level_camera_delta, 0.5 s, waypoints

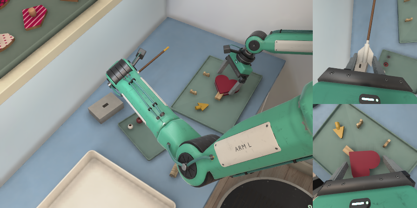R 253 995 884, -44 89 -12, -27 0 96, 110. L -128 850 767, -3 80 60, 67 46 -58, 45. Base. Camera 1033, -3 79 61, 100 3 0

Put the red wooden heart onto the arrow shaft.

R496516499500500500500 L500500500500500500490 B500500500
